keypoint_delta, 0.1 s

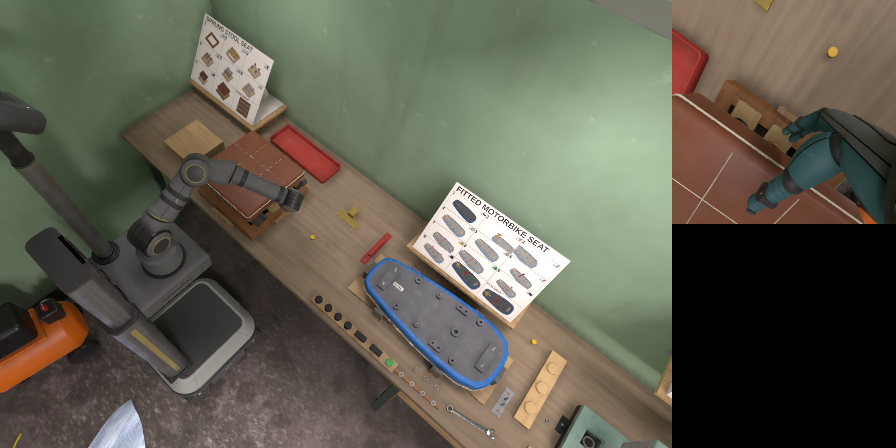R -117 1349 904, -50 36 79, 28 93 -24, 79, tips 13 -6 105, 18 86 105, 3 85 105. Base. Camera 1515, 6 86 50, 100 -7 0

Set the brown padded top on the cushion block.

R496516504503505500500497502t500500500m500500500 B500500500
